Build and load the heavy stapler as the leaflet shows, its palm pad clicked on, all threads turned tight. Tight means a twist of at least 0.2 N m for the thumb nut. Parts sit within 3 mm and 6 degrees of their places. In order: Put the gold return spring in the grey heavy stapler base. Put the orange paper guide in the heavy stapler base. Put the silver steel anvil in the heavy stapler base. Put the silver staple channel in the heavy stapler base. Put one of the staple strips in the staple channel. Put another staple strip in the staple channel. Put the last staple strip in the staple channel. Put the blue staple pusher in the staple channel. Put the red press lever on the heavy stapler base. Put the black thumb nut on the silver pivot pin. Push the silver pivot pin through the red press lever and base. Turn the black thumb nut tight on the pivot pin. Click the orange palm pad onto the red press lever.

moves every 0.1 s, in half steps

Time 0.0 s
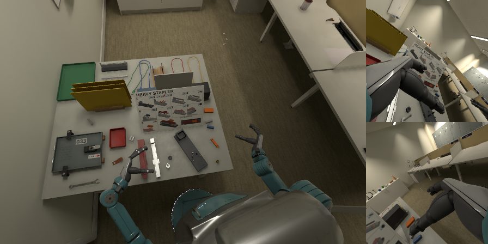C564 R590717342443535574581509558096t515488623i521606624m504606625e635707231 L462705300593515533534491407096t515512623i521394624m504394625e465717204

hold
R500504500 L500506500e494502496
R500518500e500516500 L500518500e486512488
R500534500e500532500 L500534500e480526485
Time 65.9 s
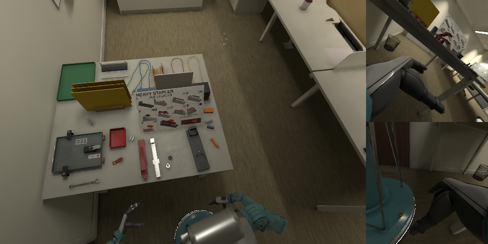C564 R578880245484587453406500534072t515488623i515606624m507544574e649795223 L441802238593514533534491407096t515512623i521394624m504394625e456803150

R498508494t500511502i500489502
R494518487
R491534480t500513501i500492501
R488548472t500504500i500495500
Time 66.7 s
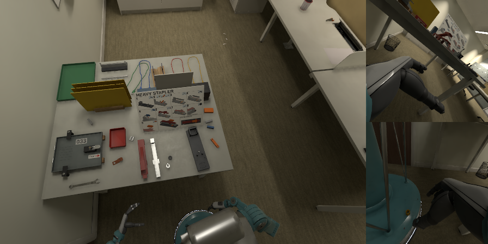C564 R575895236483586453406500534051t515502625i515591626m507544574e639803219 L441802238593514533534491407096t515512623i521394624m504394625e456803150

R486556467t500504500i500495500m500500499
R487550469t500499500i500501500m500500501
R490538476500502500500
R494526485
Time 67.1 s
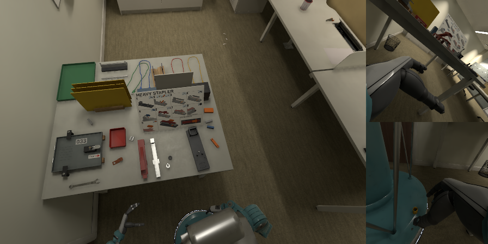C564 R571907228482586453406500535047t515504625i515589626m506544574e630808217 L441802238593514533534491407096t515512623i521394624m504394625e456803150

R497512493
Ri500501500
R500500500
hold
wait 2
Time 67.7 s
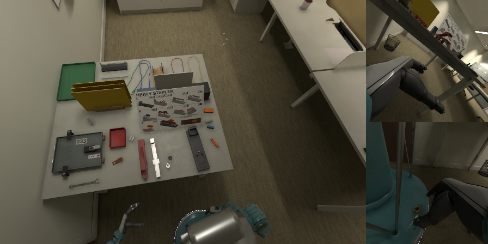C564 R571909227482586453406500535048t515504625i515590626m506544574e629809217 L441802238593514533534491407096t515512623i521394624m504394625e456803150

R499510498
R497520493
R495526489
R494530487
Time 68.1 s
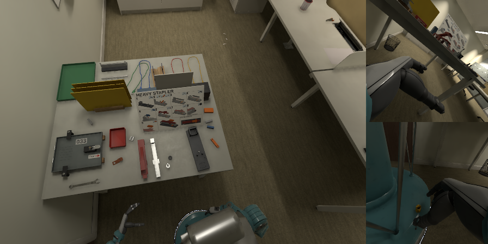C564 R570912226482586453406500535048t515504625i515590626m506544574e625811217 L441802238593514533534491407096t515512623i521394624m504394625e456803150

R495526489502500499500
R496520491
R499516492
R498512494
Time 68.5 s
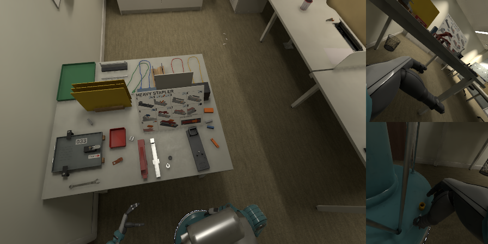C564 R569917224482587454407500535048t515504625i515590626m506544574e620813218 L441802238593514533534491407096t515512623i521394624m504394625e456803150

hold
hold
R499500498
hold
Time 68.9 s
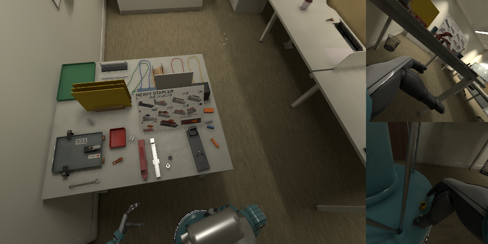C564 R569918224482587454406500535048t515504625i515590626m506544574e620813218 L441802238593514533534491407096t515512623i521394624m504394625e456803150

Rt500501500i500498500
Rt500507500i500493500
Rt500510500i500489500
Rt500510500i500489500
Rt500509500i500489500
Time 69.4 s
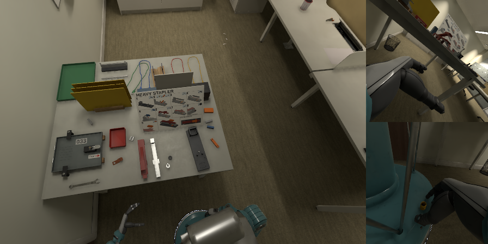C564 R569918223482587454406500535035t515513625i515580626m506544574e620813218 L441802238593514533534491407096t515512623i521394624m504394625e456803150

Rt500509500i500490500
Rt500509500i500494500
Rt500499499
Rt501504499i501492499m500500499
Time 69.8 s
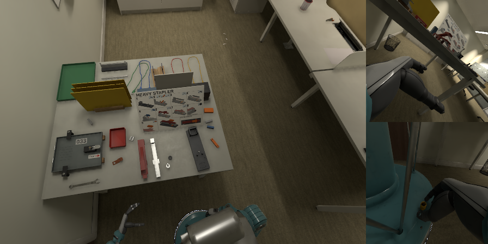C564 R569918223482587454406500535022t515521625i515572626m506544574e620813218 L441802238593514533534491407096t515512623i521394624m504394625e456803150

Rt500499500i500499500m500499500
Rt500505500i500496499m500500499
Rt499501500i499502500m500500501
Rt500502500
hold
Ri500501500
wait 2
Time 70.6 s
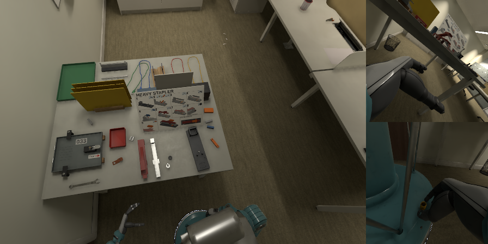C564 R569918223482587454406500535018t515524624i515569625m506544575e620813218 L441802238593514533534491407096t515512623i521394624m504394625e456803150

Rt500505500i500496500
hold
Rt500505500i500496500
Rt500504500i500495500
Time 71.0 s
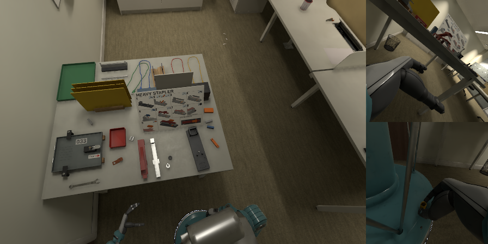C564 R569918223482587454406500535011t515529624i515566625m506544575e620813218 L441802238593514533534491407096t515512623i521394624m504394625e456803150

Rt500504500
Rt499504500i500495500
Rt500504500i501495500
Rt500504500i501495500
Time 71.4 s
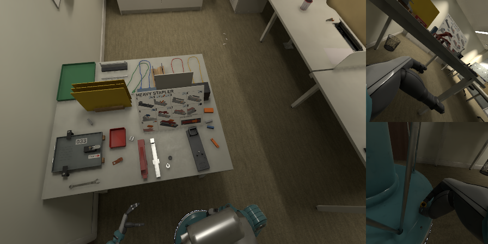C564 R569918223482587454406500535005t515532625i516561626m506544575e620813218 L441802238593514533534491407096t515512623i521394624m504394625e456803150

Rt500501499i500498499
Rt501506498i501494498m500500498
Rt501510497i501490497m500500497
Rt501512496i502489496
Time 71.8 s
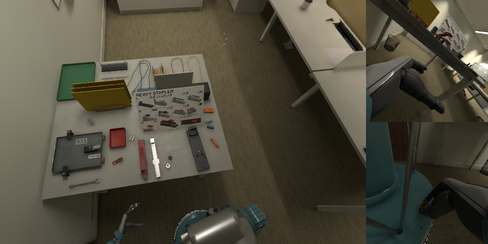C564 R569918223482587454406500535004t515533624i516559625m506544573e620813218 L441802238593514533534491407096t515512623i521394624m504394625e456803150

Rm500500497
Ri502489496m500500497
Rt501512497m500500497
Rm500500497
